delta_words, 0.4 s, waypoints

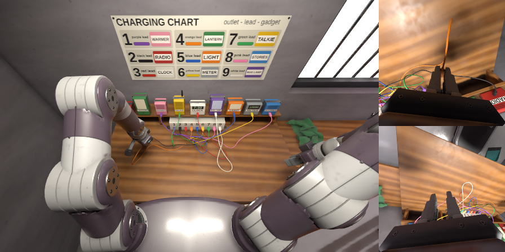R 418 592 281, -21 95 23, -87 -7 -48, 25. L -225 675 418, -7 96 25, -85 -19 49, 12. Base. Head 0 52. Camera 1619, 0 79 62, 100 0 0

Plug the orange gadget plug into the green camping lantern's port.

R away 1 L left 34 up 12 away 94 tipaway 6 ccw 22 tipright 10 close 11 B500500500
